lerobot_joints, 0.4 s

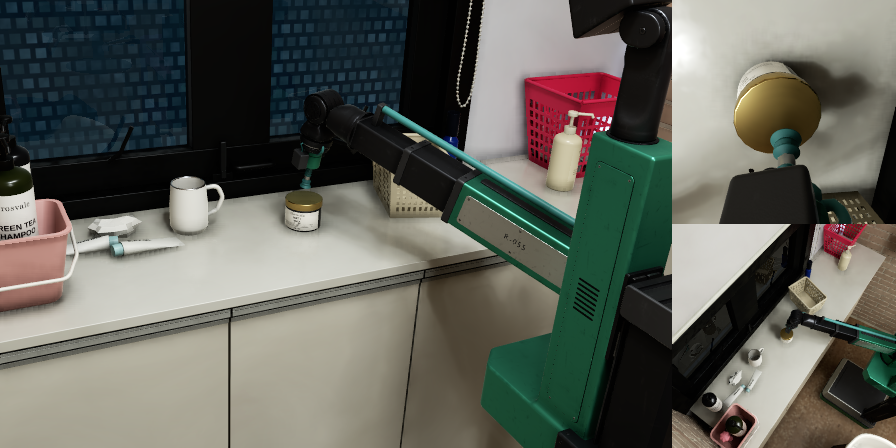R joints -26 105 105 105 0 -93 -71, 684 309 96, 19 9 -98, 97 11 20, 40. Torso joints 685. Camera -759 999 752, 80 -43 -42, -45 -89 6
{"j1.pos": -26.0, "j2.pos": 105.1, "j3.pos": 104.5, "j4.pos": 104.5, "j5.pos": -0.1, "j6.pos": -93.2, "j7.pos": -71.0, "grip.pos": 100, "t1.pos": 684.6}

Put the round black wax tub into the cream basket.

{"j1.pos": -26.1, "j2.pos": 103.1, "j3.pos": 109.4, "j4.pos": 109.4, "j5.pos": -0.1, "j6.pos": -96.1, "j7.pos": -71.0, "grip.pos": 0, "t1.pos": 684.6}
